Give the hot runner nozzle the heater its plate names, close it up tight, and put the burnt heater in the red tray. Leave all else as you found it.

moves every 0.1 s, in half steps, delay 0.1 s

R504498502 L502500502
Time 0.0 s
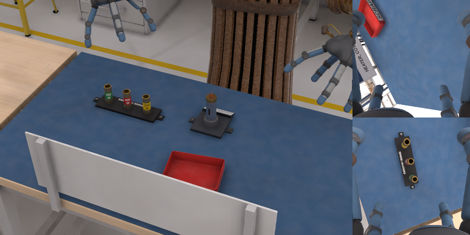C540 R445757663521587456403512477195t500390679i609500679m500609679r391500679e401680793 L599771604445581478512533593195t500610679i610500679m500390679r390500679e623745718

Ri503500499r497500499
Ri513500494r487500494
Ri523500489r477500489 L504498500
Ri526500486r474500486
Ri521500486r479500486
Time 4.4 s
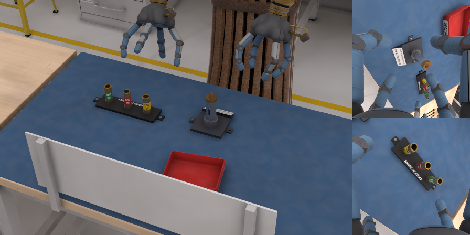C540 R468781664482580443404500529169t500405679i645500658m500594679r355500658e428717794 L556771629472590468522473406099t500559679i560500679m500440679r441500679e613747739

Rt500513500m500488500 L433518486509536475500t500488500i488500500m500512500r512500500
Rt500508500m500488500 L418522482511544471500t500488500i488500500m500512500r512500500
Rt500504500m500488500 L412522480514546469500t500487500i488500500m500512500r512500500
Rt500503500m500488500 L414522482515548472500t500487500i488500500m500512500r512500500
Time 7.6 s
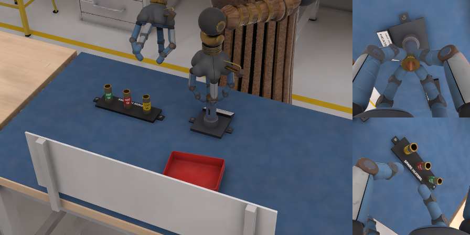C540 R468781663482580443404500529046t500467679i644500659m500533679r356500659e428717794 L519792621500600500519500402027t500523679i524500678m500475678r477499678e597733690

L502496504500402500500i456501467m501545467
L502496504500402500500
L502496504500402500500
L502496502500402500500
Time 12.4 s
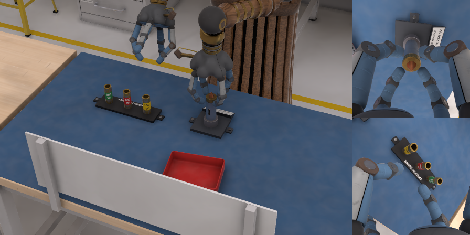C540 R468781664482580443404500529046t500467679i644500659m500533679r356500659e428717794 L519791622500600500463500593045t500532679i533500679m500467679r468500679e586735701

L502498500500596500500
L502498500500594500500
L502498502500594500500
L504500502500594500500
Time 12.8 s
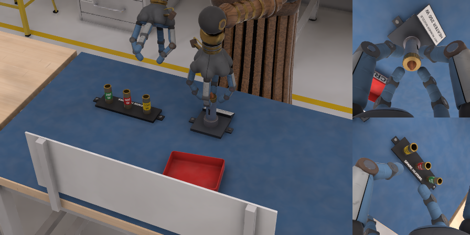C540 R468781664482580443404500529046t500467679i644500659m500533679r356500659e428717794 L519791622500600500544500590045t500532679i533500679m500467679r468500679e589735699

L502498502500596500500
L502498500500596500500
L504498500500594500500
L504498502500594500500
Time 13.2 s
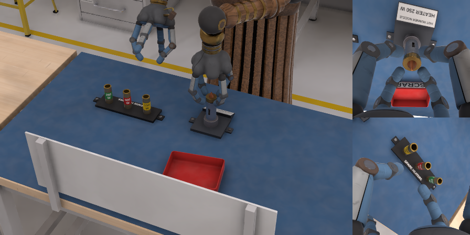C540 R468781664482580443404500529046t500467679i644500659m500533679r356500659e428717794 L519791622500600500589500545045t500532679i533500679m500467679r468500679e590735697

L502498502500596500500
L502500502500596500500
L504500502500594500500
L504498500500596500500
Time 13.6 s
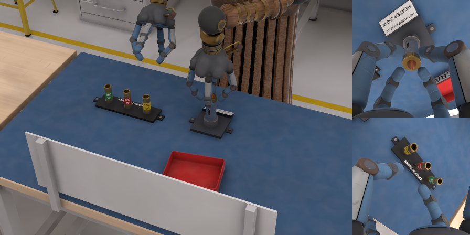C540 R468781664482580443404500529046t500467679i644500659m500533679r356500659e428717794 L519791622500600500596500473045t500532679i533500679m500467679r468500679e593735694

L502496500500594500500
L502498502500560500500
L502498502500522502500
hold
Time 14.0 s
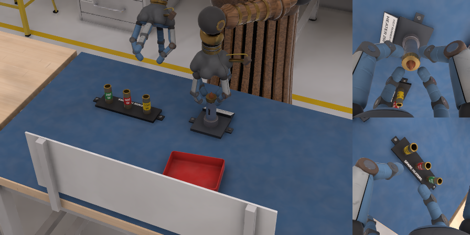C540 R468781664482580443404500529046t500467679i644500659m500533679r356500659e428717794 L519791622500600500562500421045t500532679i533500679m500467679r468500679e595734692

L504498502
Lt500498500i498500500m500502500r502500500
Lt500496500i496500500m500505500r505500500
Lt500496500i496500500
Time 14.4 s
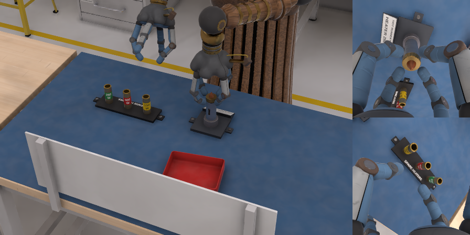C540 R468781664482580443404500529046t500467679i644500659m500533679r356500659e428717794 L519791622500600500560500420044t500532679i532500679m500468679r468500679e596734692

Lt500496500i495500500m500505500r505500500
Lt500496500i495500500m500505500r505500500
Lt500496500i495500500m500505500r505500500
Lt500501500i499500500m500505500r506500500
